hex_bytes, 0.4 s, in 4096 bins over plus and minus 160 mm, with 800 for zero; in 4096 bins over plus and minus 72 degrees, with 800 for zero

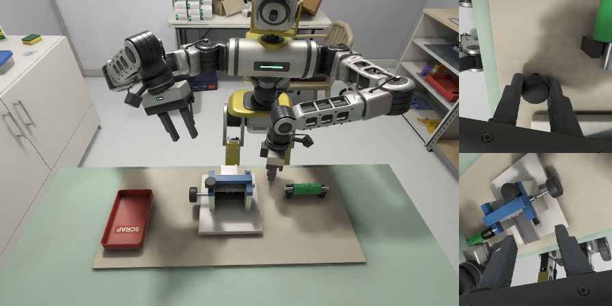R -105 424 489, 34 91 -24, -90 39 20, 44. L 144 623 538, 0 100 0, -19 0 -98, 28. Camera 1498, 1 71 71, 100 -2 0

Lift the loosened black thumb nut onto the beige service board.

8F26AB9A27027FCC2898D800800800800800800FFA
